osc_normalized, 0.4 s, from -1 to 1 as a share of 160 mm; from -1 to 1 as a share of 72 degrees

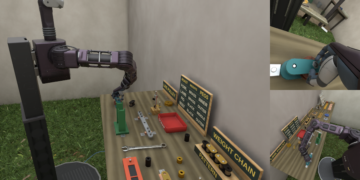R 415 -78 35, 0 -1 -100, -57 82 -1, 14, tips 14 21 90, 14 58 91, 5 36 62, -8 34 55, -18 33 50. Base. Camera -120 -1154 593, 49 79 -37, 85 -53 0

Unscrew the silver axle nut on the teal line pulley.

[0.001, 0.002, 0.003, 0.001, 0.002, -0.223, 0.86, 0.006, 0.032, 0.000, 0.002, -0.052, -0.004, 0.000, 0.000, 0.000, 0.000, 0.000, 0.000, 0.000, 0.000, 0.000, 0.000, 0.000, 0.000]
